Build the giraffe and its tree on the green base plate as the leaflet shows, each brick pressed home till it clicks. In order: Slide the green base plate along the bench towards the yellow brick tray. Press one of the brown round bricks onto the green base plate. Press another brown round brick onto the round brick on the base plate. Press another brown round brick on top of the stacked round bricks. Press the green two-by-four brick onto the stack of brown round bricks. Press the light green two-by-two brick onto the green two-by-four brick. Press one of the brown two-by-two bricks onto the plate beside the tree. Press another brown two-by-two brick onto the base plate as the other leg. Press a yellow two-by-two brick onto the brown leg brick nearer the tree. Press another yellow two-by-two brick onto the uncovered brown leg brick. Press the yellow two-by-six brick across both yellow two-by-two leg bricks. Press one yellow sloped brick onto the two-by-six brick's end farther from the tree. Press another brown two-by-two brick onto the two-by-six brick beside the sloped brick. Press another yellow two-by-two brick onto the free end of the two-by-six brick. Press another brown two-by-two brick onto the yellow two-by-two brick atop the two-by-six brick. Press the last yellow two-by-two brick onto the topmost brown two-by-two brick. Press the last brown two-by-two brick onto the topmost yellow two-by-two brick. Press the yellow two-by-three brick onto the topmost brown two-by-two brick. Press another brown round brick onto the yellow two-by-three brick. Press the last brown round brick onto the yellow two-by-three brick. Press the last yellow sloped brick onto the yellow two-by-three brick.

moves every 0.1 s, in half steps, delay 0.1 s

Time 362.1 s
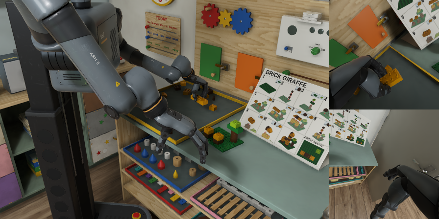C528 R512618417499600500599501489096t517487622i529606623m506607625r482607621e434501404 L547662586501600500420501441025t516475623i525434625m506433624r487458557e447606614

L528488368
L527492367
L526498369
L522502374499502502500t507459482m500520491r500499500e567534427
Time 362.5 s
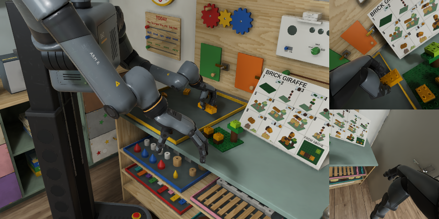C528 R512618417499600500599501489096t517487622i529606623m506607625r482607621e434501404 L553660558502600500420501440025t516475623i525434625m506434624r487458557e462617600

L517508389497504501500e557524434
L514516409e542518443
L509530439
L505538467
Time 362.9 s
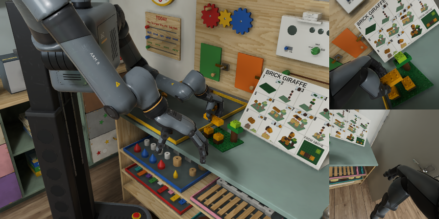C528 R512618417499600500599501489096t517487622i529606623m506607625r482607621e434501404 L556664538501600500419501441025t516475623i525434625m506434624r486457557e471621588

L502536487
L499526497
hold
L499504502
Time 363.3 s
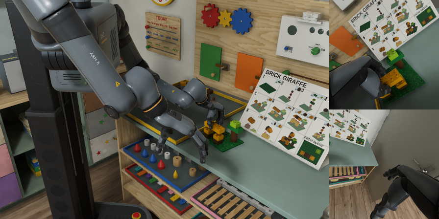C528 R512618417499600500599501489096t517487622i529606623m506607625r482607621e434501404 L556670536501600499419501441025t516475623i525434625m506434624r486457557e471622586

hold
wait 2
L498500499
L498504499
L498508499
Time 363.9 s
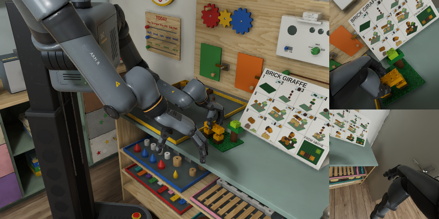C528 R512618417499600500599501489096t517487622i529606623m506607625r482607621e434501404 L556670536502600499419501441025t516475623i525434625m506434624r486457557e471622586

L498510499
L500510500
L500510500
L500512500
